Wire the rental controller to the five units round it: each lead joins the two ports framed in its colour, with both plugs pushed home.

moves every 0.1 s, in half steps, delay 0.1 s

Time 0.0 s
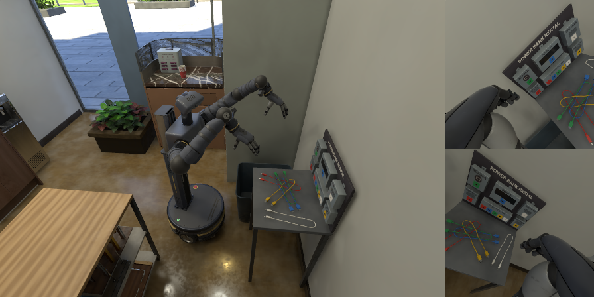C539 R525676473500600500596500471096t515488623i521606624m504606625r487607622l472604602e446672443 L575669546500600500404500529096t515512623i521394624m504394625r487393622l472396602e523665614

hold
B500500503
B500500512
B500500524
R502500503 L500500504 B500500537
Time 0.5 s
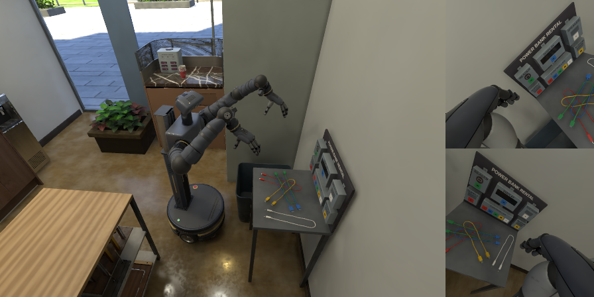C539 R528676476500600500597500474096t515488623i521606624m504606625r487607622l472604602e450672444 L575669551500600500403500526096t515512623i521394624m504394625r487393622l472396602e522665618

L501500506 B500500548
R503500505 L501500506 B500500557
B500500564
R499498503 L499500503 B500500571
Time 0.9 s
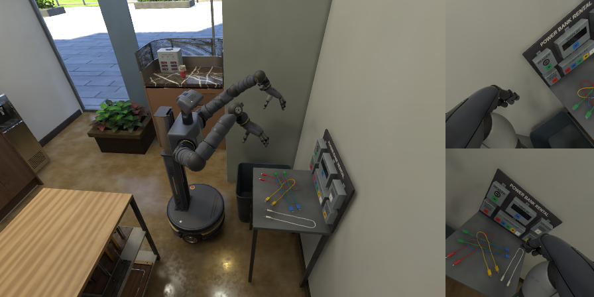C539 R542676495500600500600500490096t515488623i521606624m504606625r487607622l472604602e471672450 L577669576500600500400500509096t515512623i521394624m504394625r487393622l472396602e513665633

B500500576
R499498503 B500500578
B500500579
B500500578
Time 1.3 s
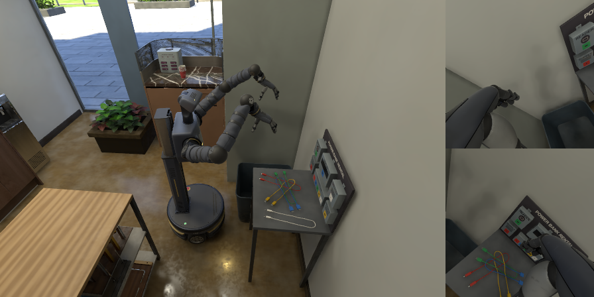C539 R556676524500600500599500513096t515488623i521606624m504606625r487607622l472604602e497672464 L571669611500600500401500486096t515512623i521394624m504394625r487393622l472396602e496666652

B500500575
B500500570
B500500563
R499500498 B500500555
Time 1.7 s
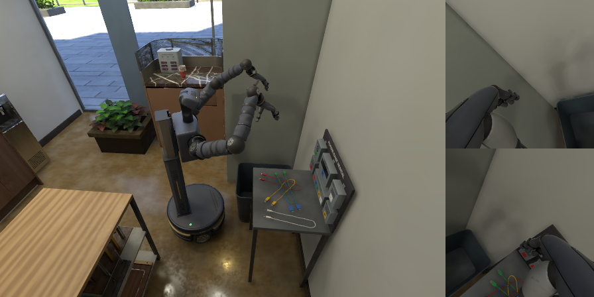C539 R563676553500600500594500534096t515488623i521606624m504606625r487607622l472604602e517672482 L559669641500600500406500466096t515512623i521394624m504394625r487393622l472396602e477666665

B500500545
L501498497 B500500534
R500500496 B500500522
L501500495 B500500510
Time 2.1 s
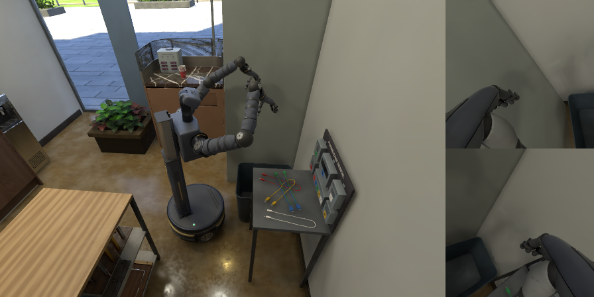C539 R564676568500600500590500544096t515488623i521606624m504606625r487607622l472604602e526672492 L550669656500600500410500456096t515512623i521394624m504394625r487393622l472396602e466665670

R500500496 L501500495
hold
hold
hold
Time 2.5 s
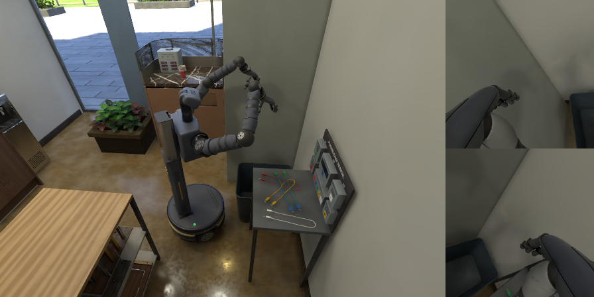C539 R564676568500600500590500544096t515488623i521606624m504606625r487607622l472604602e526672492 L550669655500600500410500456096t515512623i521394624m504394625r487393622l472396602e466665670

hold
hold
Ri498500500m500487500r500495501
Ri496500500m500461491r500472499l501485506
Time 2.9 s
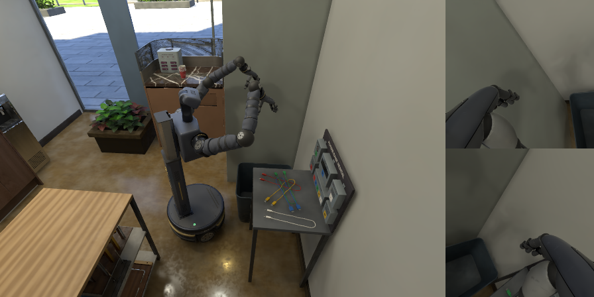C539 R564676568500600500590500544096t515488623i521606624m504603625r487606622l472604602e526672492 L550669655500600500410500456096t515512623i521394624m504394625r487393622l472396602e466665670

Ri495500500m501444468r501440477l505454502
Rm502455454r502443452l507437477
Ri498500500m502479461r505469448l506455454
Rm501495480r502494470l504484459
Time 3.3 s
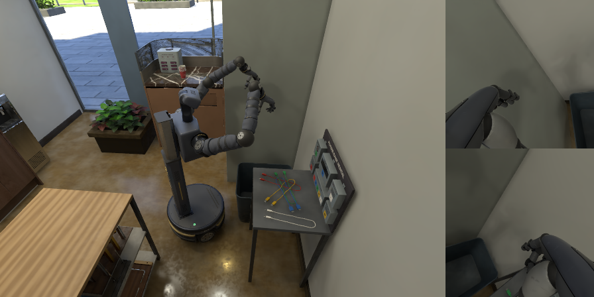C539 R564676568500600500590500544071t515488623i516604624m506544581r490540577l478539581e526672492 L550669655500600500410500456096t515512623i521394624m504394625r487393622l472396602e466665670

Rr500500490l500500480
Rr500500498l500501494
R504508495501502502500t500506502i500494502r500500498l501500497
R517532481505504501500t500512501i500489501
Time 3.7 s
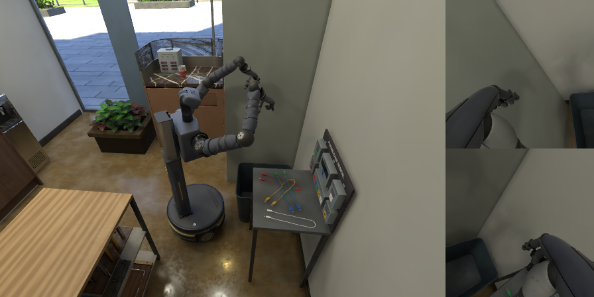C539 R564676568500600500590500544070t515489623i515604624m506544575r490540567l478539560e527673492 L550669655500600500410500456096t515512623i521394624m504394625r487393622l472396602e466665670

R530560464509508504500t500511501i500488501
R543584450513512506500t500510499i500489496
R547596445515514505500t500509494i500488488
R546602443515516505500t500511488i501487483
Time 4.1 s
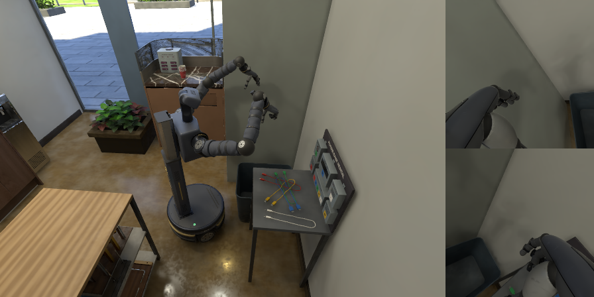C539 R572692559497600509593500537045t515504623i515586621m506544575r490540566l479539560e526685481 L550669655500600500410500456096t515512623i521394624m504394625r487393622l472396602e466665670

R545604446515516505500t501511484i501490487
R545604446516516504500t501510488i500497494
R545604446516514504500t500505493i500497498e465556447
R543604447516514504500t500503498
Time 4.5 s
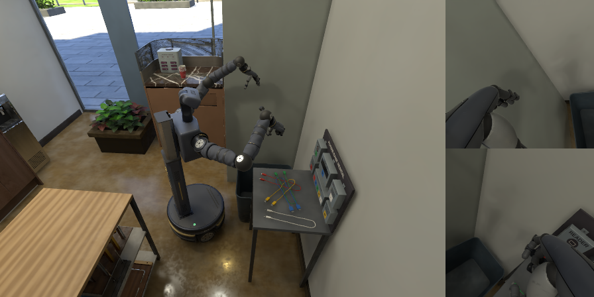C539 R582715548494598521597500526028t516517607i516576608m506544575r490540566l479539560e521700468 L550669655500600500410500456096t515512623i521394624m504394625r487393622l472396602e466666670

R542604448515516503500t500502499i500499500
R542606448515516503500t500507499i501495499m500500498r500500499l500500499
R541606451517514502500t500502500i500499500m500500499r499500500l500501500
R541606451517516502500t500505499i501494499m500500498r500500498l500500499 L500500500
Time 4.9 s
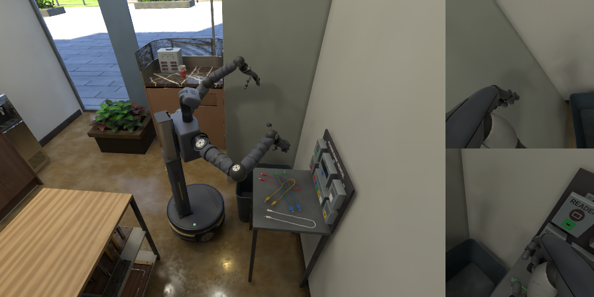C539 R591737538495594533599500515021t516522606i517572607m506544573r490540565l479539559e514709461 L550669655500600500410500456096t515512623i521394624m504394625r487393622l472396602e466666670

R539608452517516502500t500498500i499502501m500500501r500500501l500500501
R537608456516514500500i500502501r500500501
R531600461513514499500
R521580472511512498500i500501500
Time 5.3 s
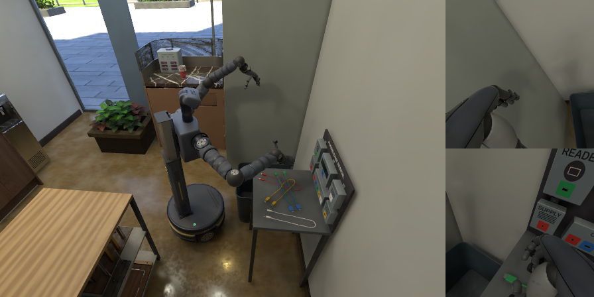C539 R599760529498590544600500504023t516520606i517574608m506544574r490540566l479539560e511714458 L550669655500600500410500456096t515512623i521394624m504394625r487393622l472396602e466666670

R512554484509508499500
R504526495
R500506500
hold
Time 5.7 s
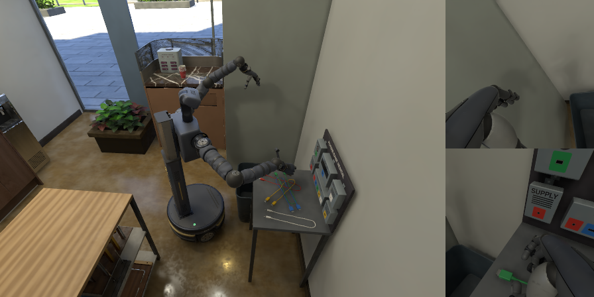C539 R601767527500588548600500501023t516520606i517574608m506544574r490540566l479539560e511715458 L550669655500600500410500456096t515512623i521394624m504394625r487393622l472396602e466666670

hold
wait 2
R501498502
hold
hold
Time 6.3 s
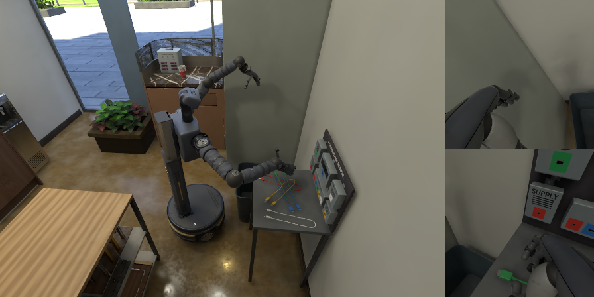C539 R601767527500588548600500501023t516520606i517574608m506544574r490540566l479539560e511715458 L550669655500600500410500456096t515512623i521394624m504394625r487393622l472396602e466666670

hold
R502534508509498499500t501505500i501495500
R505564516516496500500
R504570519512496500500i500495500
R501552518t500502500i500495500e521502513
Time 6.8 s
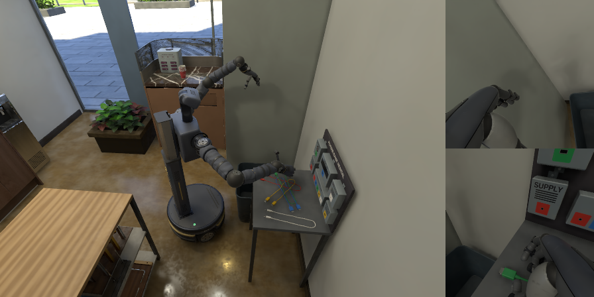C539 R602776529498584554600500503017t517524606i517569608m506544574r490540566l479539560e513716460 L550669655500600500410500456096t515512623i521394624m504394625r487393622l472396602e466666670

R500532512i500495500e515498510
R499516505t500502500i501495500e507498505
R500508500t500503500i500495500
Rt500504500i500495500
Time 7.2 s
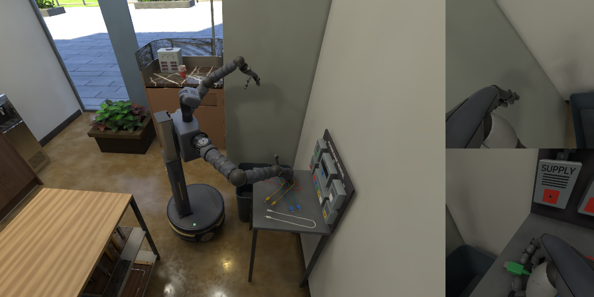C539 R602782531499584554600499503012t517527606i518564608m506544574r490540566l479539560e515716462 L550669655500600500410500456096t515512623i521394624m504394625r487393622l472396602e466665670

Rt500504500i500495500
Rt501504500i501495500
Ri500499500
Rt501503498i501495497m500500499r500500499l500500499
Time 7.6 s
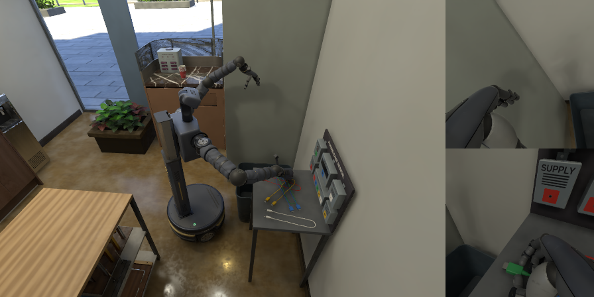C539 R602782531499584554600499503006t518531607i518560609m506544574r490540566l479539560e515716462 L550669655500600500410500456096t515512623i521394624m504394625r487393622l472396602e466665670

Rt501508496i502491495m500500497r500500497l500500497
Rt501512494i502487493l501500497
R500498500501502502500i502487493m500500497r500500497
R505482497501510502500m500500497r500500497l501501497
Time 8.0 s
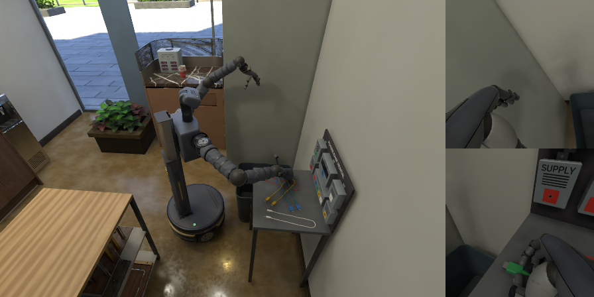C539 R602782531499584554600500503005t518532606i518559608m506544571r490540563l479539557e515716462 L550669655500600500410500456096t515512623i521394624m504394625r487393622l472396602e466665670

R514460492501520502500m500500497
R518444483500534500500i503486493m500500497r500500497l500500498
R518440471500548500500m500500497r500500497l500500498
R517440458499556498500
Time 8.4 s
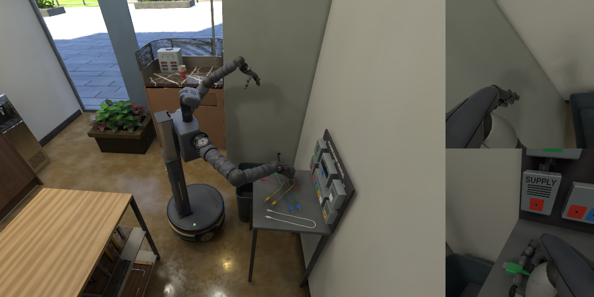C539 R606772528511584553598500480004t518532606i522559609m506544567r490540560l479540554e513715460 L550669655500600500410500456096t515512623i521394624m504394625r487393622l472396602e466665670

R515448445499558498500t501511494m500500497r500501497l500501498
R511458438500558500500
R508468433500558500500
R504476431500556500500m500501498r500501499l500501499
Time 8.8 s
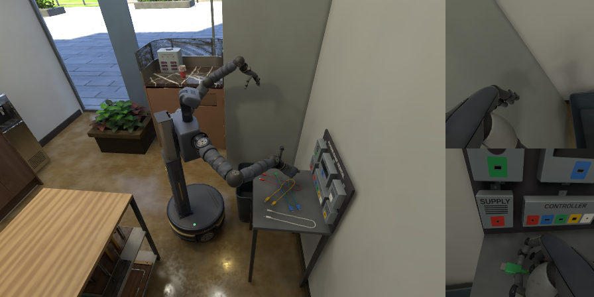C539 R609762514532584543581500441004t518532607i523559609m506544564r490541557l479541552e510714458 L550669655500600500410500456096t515512623i521394624m504394625r487393622l472396602e466665670

R506482430498556501500
R506488430499558503500
R508494430499558503500r499502499
R512498428498556501500
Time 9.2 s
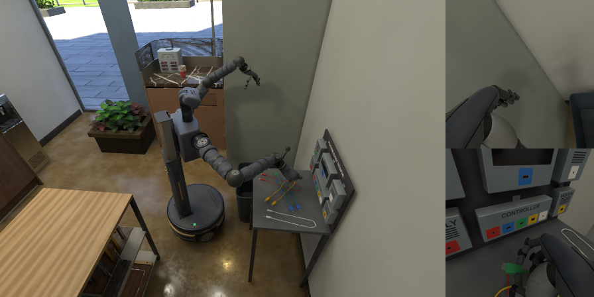C539 R611759498546585526549500413004t518533607i523559609m506545563r490542556l478542551e512714459 L550669655500600500410500456096t515512623i521394624m504394625r487393622l472396602e466665670

R520500431498556501500e533488525 Le499500498
R530504436500558500500
R542506445500556500500
R546512464499550503500
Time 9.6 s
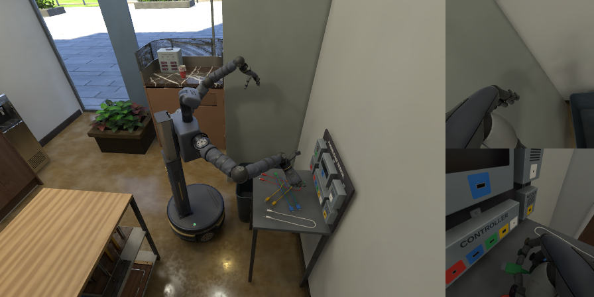C539 R618760484553585505509501400004t518533607i523559609m506545563r490543556l478542551e521711466 L550669655500600500410500456096t515512623i521394624m504394625r487393622l472396602e466665670

R546510480498540501500
R528506493498524501500
Rt502511494i498486491
hold
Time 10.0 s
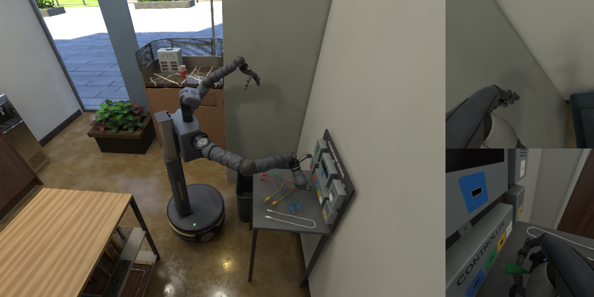C539 R624762481552585494489500401004t518532607i524559609m506545563r490543556l478542551e529711476 L551670655500600500410500456096t515512623i521394624m504394625r487393622l472396602e466665670

hold
hold
Rt504512493i494487491
hold
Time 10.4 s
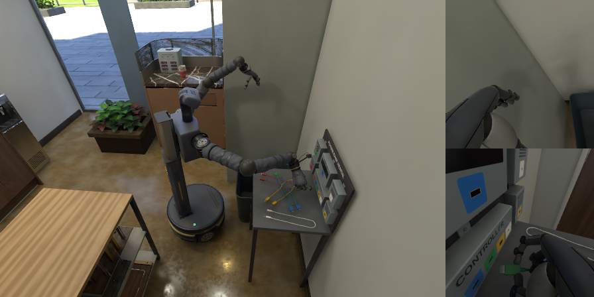C539 R624762481552585494490500401004t517532607i524558609m506545563r490543556l478542551e529711476 L550669655500600500410500456096t515512623i521394624m504394625r487393622l472396602e466665670

R500500500
Rt502512493i503487493
hold
hold
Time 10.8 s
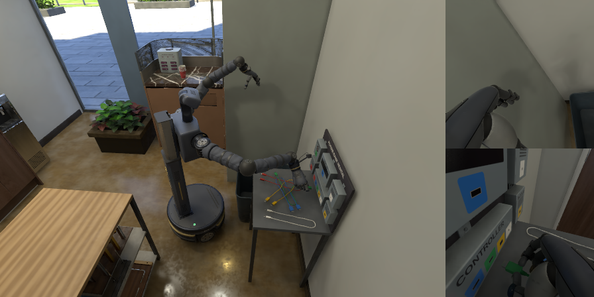C539 R624762481552585495490500401005t521532607i520559609m506545563r490543556l478542551e529711476 L550669655500600500410500456096t515512623i521394624m504394625r487393622l472396602e466665670

hold
hold
R508498498497500499500t500511494i500486492
R519498496496500500500
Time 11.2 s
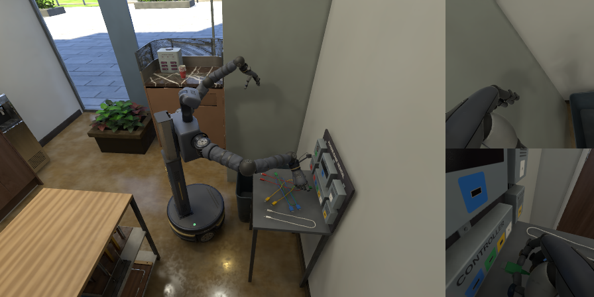C539 R625762480552585494490499401005t520532607i520559609m506545563r490543556l478542551e530711476 L550669655500600500410500456096t515512623i521394624m504394625r487393622l472396602e466665670

R525498495494498501500
R522498494494498501500
R516498495496500500500
R511498498
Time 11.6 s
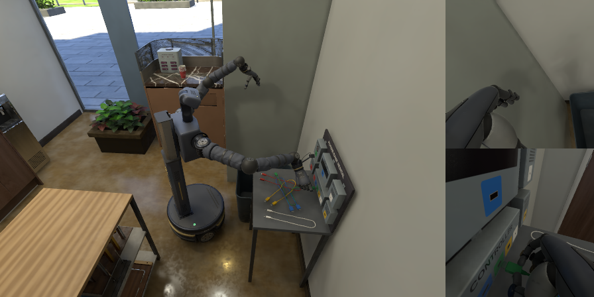C539 R629761479551585491491495401005t520532607i519559609m506545563r490543556l478542551e533711480 L550669655500600500410500456096t515512623i521394624m504394625r487393622l472396602e466665670

R508498498
R507500500
R505500501
R504500500
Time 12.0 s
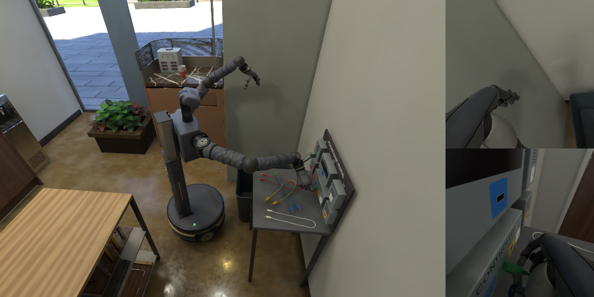C539 R630761479552585491490495401005t519532607i519559609m506545563r490543556l478542551e534711482 L550669655500600500410500456096t515512623i521394624m504394625r487393622l472396602e466665670

hold
hold
hold
hold
R503500501500500496500
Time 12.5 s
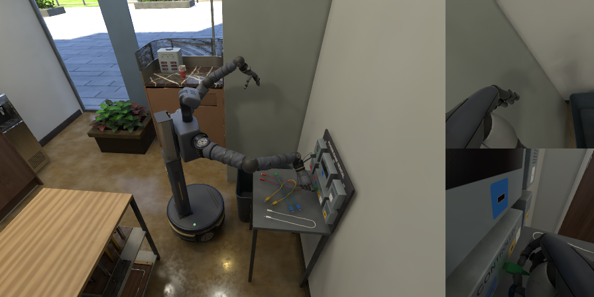C539 R631761479552585491490495401005t519532607i519559609m506545563r490543556l478542551e534711482 L550669655500600500410500456096t515512623i521394624m504394625r487393622l472396602e466665670

R503500501502500471500
R503500501504500442500
R502500499505500421500
R503502501507500415500
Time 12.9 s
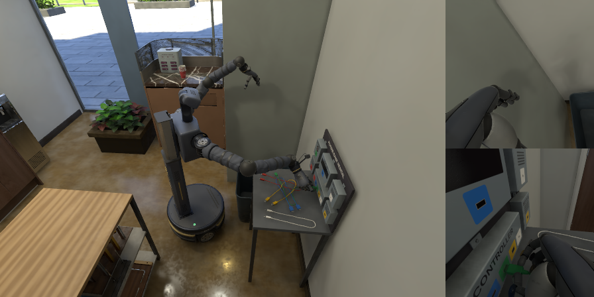C539 R632760479578562492489501401005t519532607i519559609m506545563r490543556l478542551e528714474 L550669655500600500410500456096t515512623i521394624m504394625r487393622l472396602e466665670

R502502503505500433500t500512493i502485491
R502502503504500456500e502500499
R503502505504502467500e514474517 Le501502502
R503498505504502470500e525460532
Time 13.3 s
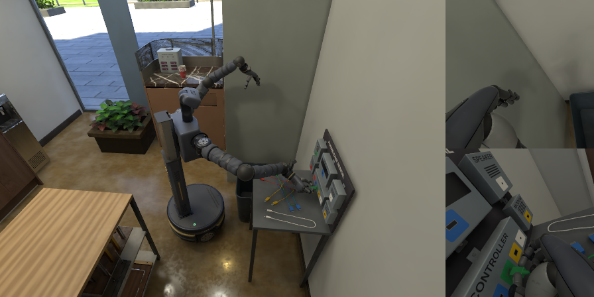C539 R632760479595529493490508401005t519532607i518559609m506545563r490543556l478542551e527714473 L550669655500600500410500456096t515512623i521394624m504394625r487393622l472396602e466665670

R504496502501502474500e524456534
R504494500502500483500
R504492500500500493500
hold
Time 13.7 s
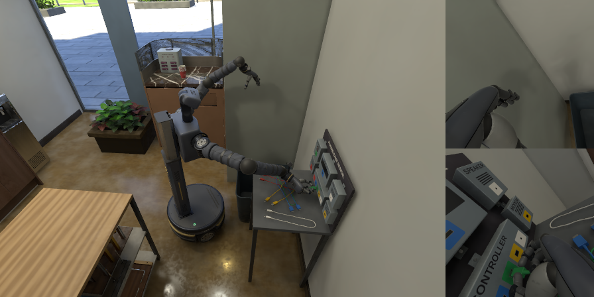C539 R632760479598517492491511401005t518532607i518559609m506545562r490543556l478542551e530709477 L550669655500600500410500456096t515512623i521394624m504394625r487393622l472396602e466666670

hold
hold
R507496500493498500500t502519489i505479486m500500501r500500501e511490515
R513496499486496499500t503527482i507473479e517482525
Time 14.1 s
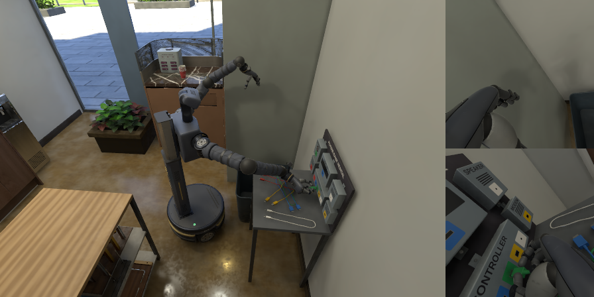C539 R633760479598517493491509401005t518532607i518559609m506545563r490543556l478542551e531709478 L550669655500600500410500456096t515512623i521394624m504394625r487393622l472396602e466666670

R521494500488496500500t503527481i507472478e515490522
R527496498e511504515
R531502498e514512517
R534504499500500500500e513510518
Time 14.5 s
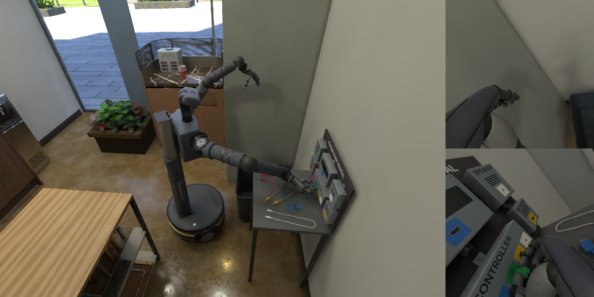C539 R635759479598517493493504400005t518532607i518559609m506545561r490543556l478542551e533708481 L550669655500600500410500456096t515512623i521394624m504394625r487393622l472396602e466666670

Re510510513
R521502500
hold
hold
